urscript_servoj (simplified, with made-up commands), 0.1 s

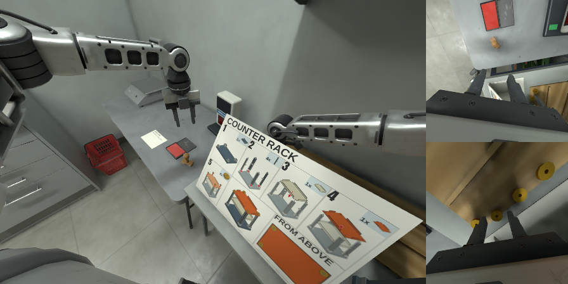R joints 91 19 -118 79 -83 62 -60, 492 -99 40, 0 0 -100, -89 -46 0, 44. L joints 109 37 -115 83 106 -79 73, 516 218 199, 0 0 -100, 54 -84 0, 46. Torso joints 472. Base. Camera 120 19 509, 70 17 -69, 23 -97 0
right: servoj([1.5829, 0.3400, -2.0655, 1.3711, -1.4492, 1.0904, -1.0522])
right: rq_move(152)
left: servoj([1.8939, 0.6515, -2.0033, 1.4437, 1.8566, -1.3784, 1.2746])
left: rq_move(148)
set_torso([0.472])
set_base([0.000, 0.000, 0.0000])

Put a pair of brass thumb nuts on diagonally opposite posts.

right: servoj([1.5527, 0.3295, -2.0727, 1.3466, -1.4647, 1.0680, -1.0561])
set_base([0.000, 0.000, 0.0001])
